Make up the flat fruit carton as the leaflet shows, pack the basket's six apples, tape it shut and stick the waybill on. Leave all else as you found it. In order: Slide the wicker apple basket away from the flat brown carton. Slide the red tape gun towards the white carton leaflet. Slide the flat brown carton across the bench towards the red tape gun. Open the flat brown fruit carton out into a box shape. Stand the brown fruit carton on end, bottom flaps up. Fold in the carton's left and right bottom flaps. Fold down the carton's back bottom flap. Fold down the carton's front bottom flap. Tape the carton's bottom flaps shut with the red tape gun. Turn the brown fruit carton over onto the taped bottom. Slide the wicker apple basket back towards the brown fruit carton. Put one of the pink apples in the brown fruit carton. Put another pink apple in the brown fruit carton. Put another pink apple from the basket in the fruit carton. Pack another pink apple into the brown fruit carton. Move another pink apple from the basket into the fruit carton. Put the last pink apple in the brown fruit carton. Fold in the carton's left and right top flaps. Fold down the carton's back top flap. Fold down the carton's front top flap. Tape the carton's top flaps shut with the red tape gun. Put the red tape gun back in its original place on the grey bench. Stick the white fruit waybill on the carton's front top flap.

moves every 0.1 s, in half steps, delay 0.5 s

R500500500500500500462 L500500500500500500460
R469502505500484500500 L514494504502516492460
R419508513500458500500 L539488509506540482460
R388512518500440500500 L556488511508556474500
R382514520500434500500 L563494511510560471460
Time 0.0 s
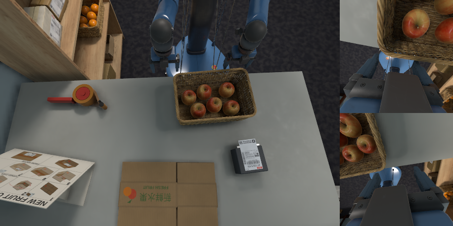C572 R488679359500600500400500494094e493646434 L573698374500600500400500494094e597648449

R383512518500434500500 L571496509510562471473
R386512517499432502500 L579492506510562471500
R388512518499430502500 L590482504507560472500
R388510518501430503500 L601470501509560473500
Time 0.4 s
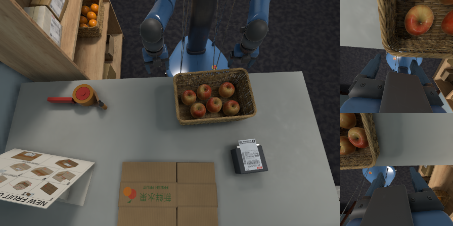C572 R476681360500600500404500473065e491646435 L578696375509600502401509515076e597648449

R385510519501432503500 L608460500509560473500
R382512517499432502500 L611456499509556473500
R381512519499432502500 L608460500509556473500
R381512519499436502500 L599466500509558473500
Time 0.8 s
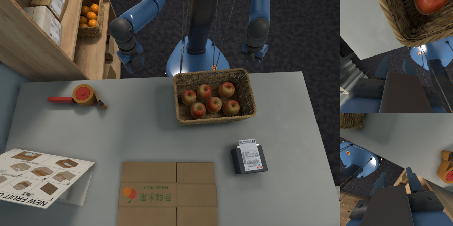C572 R450684364501600500430501429056e483645435 L595695376531595499423526559041e598649452

R411508514499454502500 L569478500508544479500
R462502506501480503500 L528490500504520489500
hold
hold
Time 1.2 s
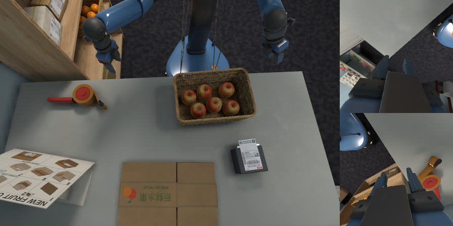C572 R425686368501600500475500403056e473642432 L619686376547588488462532587041e601650460

hold
L500500500
B501499500
B504494500
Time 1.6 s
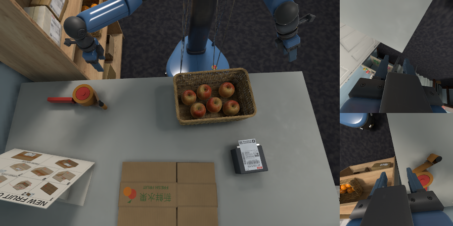C572 R410688371500600500502500400056e464638429 L630682377553582479490530595041e603650467

R498500499 B510484499
B517472498
B523463498
B527456498
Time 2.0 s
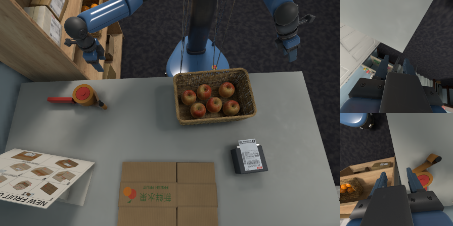C572 R410688371500600500502500400056e464638429 L630682376553582479490531595041e603650467

B531450497
B532447497
B532448497
B531451497
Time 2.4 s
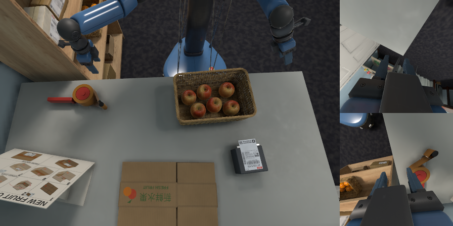C572 R400687364499600500501500400056e453638422 L620682369552583479490531595041e592650459

B528455498
B525460498
B520468498
B514478498
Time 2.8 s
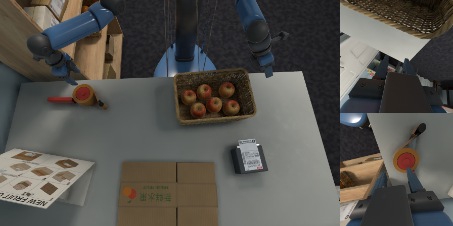C572 R378688351500600500501500400056e436638411 L599682354553582479491531595041e575650447

B507489500
hold
hold
hold
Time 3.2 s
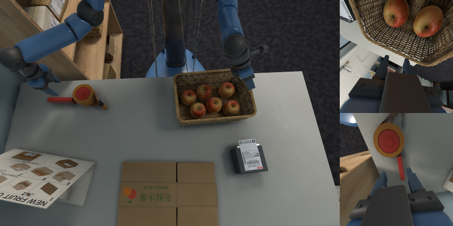C572 R358688339500600500500500400056e416638398 L579682340553582478491530595041e555650433

hold
hold
hold
hold
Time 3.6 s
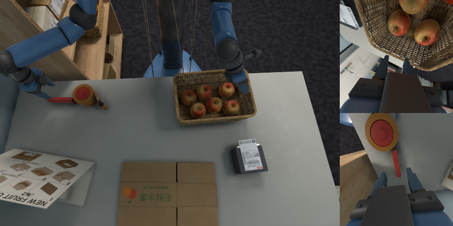C572 R354688336500600500500500400056e410638394 L575682338553582478491530595041e549650429

hold
hold
hold
L504526498
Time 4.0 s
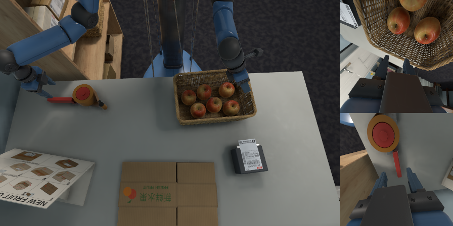C572 R355688337500600500500500400056e410638394 L575682338552582478491531595041e550650429

L506550497
L513550498
L522540499
L527526502
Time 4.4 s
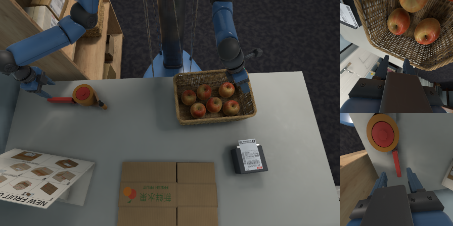C572 R355688337499600500500500400056e410638394 L575682338552582478491531595041e549650429

L529510503
L535502504
L545500505
L565500507
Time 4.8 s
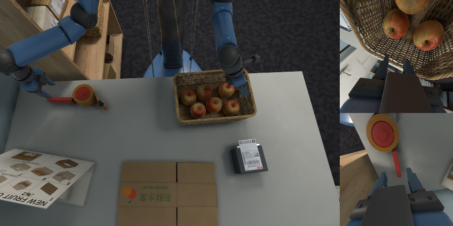C572 R354688337500600500500500400056e410638394 L577692337552582478491530595041e549650430

L585500509
L596500509
L599500509
L596500509
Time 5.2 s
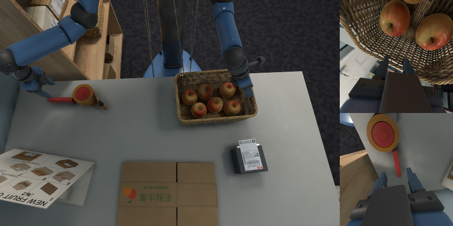C572 R354688337500600500500500400056e410638394 L586694338552582478491530595041e550650430

L596500509498500499500
L596500509
L596500509
L596500509
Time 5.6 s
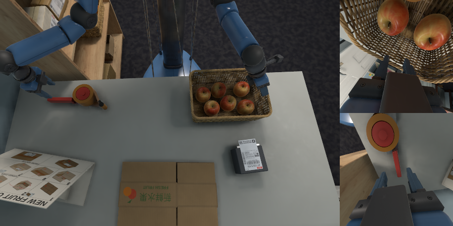C572 R354688337500600500500500400056e410638394 L606694340552583478491530595042e550650428

L596500509
L593500510
L586500510
L569500508
